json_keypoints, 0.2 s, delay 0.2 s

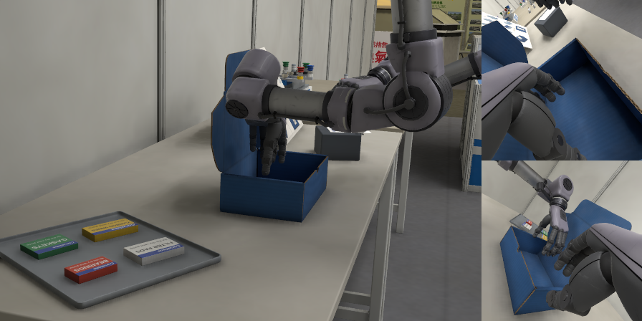R 229 -191 973, 20 46 -87, 36 79 50, 31, tips 15 24 125, 23 70 126, 5 69 126, -13 69 122, -33 71 110. L 298 51 915, 2 -1 -100, -23 97 -1, 89, tips 15 5 124, 25 -99 126, 5 -98 125, -15 -99 122, -38 -95 107. Base. Camera -268 1232 1242, 46 -85 -24, -88 -48 3
{"right": {"points": [205.1, -246.3, 1076.8, 220.5, -211.2, 960.3, 238.5, -171.4, 985.6], "thumb": [15.1, 24.1, 124.7], "index": [22.5, 69.8, 125.7], "middle": [5.0, 69.5, 125.5], "ring": [-12.8, 69.4, 121.8], "little": [-33.0, 70.6, 109.8]}, "left": {"points": [295.4, 52.3, 1035.4, 285.0, 103.9, 914.7, 310.4, -1.9, 916.2], "thumb": [15.0, 5.3, 124.3], "index": [25.2, -98.6, 125.5], "middle": [5.0, -98.4, 125.2], "ring": [-15.4, -98.8, 121.5], "little": [-38.2, -95.1, 106.7]}, "base": [0.0, 0.0, 0.000]}

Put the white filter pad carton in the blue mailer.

{"right": {"points": [205.0, -245.4, 1076.0, 220.3, -210.4, 959.4, 238.4, -170.4, 984.9], "thumb": [15.1, 24.0, 124.7], "index": [22.5, 70.1, 125.7], "middle": [5.0, 68.9, 125.6], "ring": [-13.1, 69.5, 121.9], "little": [-33.2, 70.4, 109.8]}, "left": {"points": [277.7, 143.7, 1051.8, 267.0, 195.9, 931.2, 291.1, 89.7, 932.4], "thumb": [15.0, 5.4, 124.3], "index": [25.7, -98.6, 125.6], "middle": [5.0, -97.9, 125.8], "ring": [-15.9, -99.1, 121.5], "little": [-38.0, -96.4, 105.9]}}
